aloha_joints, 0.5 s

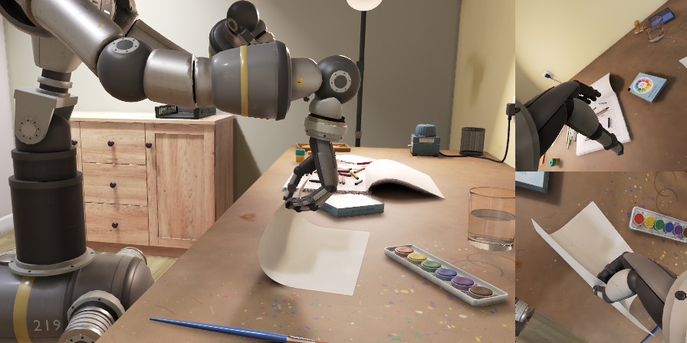R joints 60 43 -34 59 55 -101 15, 572 -403 836, -72 19 -67, 65 -17 -74, 0, tips 13 34 103, 17 45 105, 3 46 105, -11 42 103, -23 43 92. L joints 68 11 -55 105 21 -105 60, 596 -37 985, 0 0 -100, -100 0 0, 81, tips 13 10 103, 18 -89 104, 3 -90 105, -11 -90 102, -24 -88 86. Torso joints 224. Camera 481 -1168 1031, 5 98 -19, 100 -5 1
[1.193, 0.185, -0.969, 1.836, 0.364, -1.839, 1.039, 1.00, 0.013, 0.010, 0.103, 0.018, -0.089, 0.104, 0.003, -0.090, 0.105, -0.011, -0.090, 0.102, -0.024, -0.088, 0.086, 1.048, 0.746, -0.591, 1.027, 0.968, -1.770, 0.259, 0.00, 0.013, 0.034, 0.103, 0.017, 0.045, 0.105, 0.003, 0.046, 0.105, -0.011, 0.042, 0.103, -0.023, 0.043, 0.092, 0.224]

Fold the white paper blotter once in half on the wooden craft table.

[1.193, 0.185, -0.968, 1.835, 0.364, -1.839, 1.038, 1.00, 0.013, 0.010, 0.103, 0.018, -0.089, 0.104, 0.003, -0.090, 0.105, -0.011, -0.090, 0.102, -0.024, -0.088, 0.086, 1.141, 0.631, -0.649, 0.715, 0.917, -1.721, 0.126, 0.00, 0.014, 0.036, 0.102, 0.017, 0.044, 0.104, 0.003, 0.046, 0.105, -0.011, 0.043, 0.103, -0.023, 0.043, 0.092, 0.224]
